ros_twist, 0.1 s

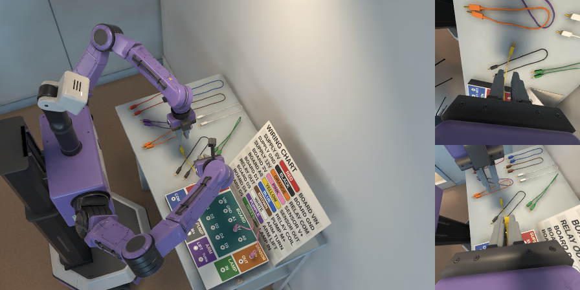R 471 -117 180, 0 71 -71, 100 0 1, 10. L 436 23 139, 0 -13 -99, 98 17 -2, 18. Base. Camera 206 -811 1454, 22 49 -84, 95 -32 6

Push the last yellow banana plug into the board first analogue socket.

right_twist: {linear: {x: 0.000, y: 0.000, z: 0.000}, angular: {x: 0.00, y: 0.00, z: 0.00}}
right_gripper: {position: 0.000}
left_twist: {linear: {x: -0.005, y: 0.015, z: -0.042}, angular: {x: 0.10, y: 0.03, z: 0.00}}
left_gripper: {position: 0.018}
cmd_vel: {linear: {x: 0.000, y: 0.000}, angular: {z: 0.00}}
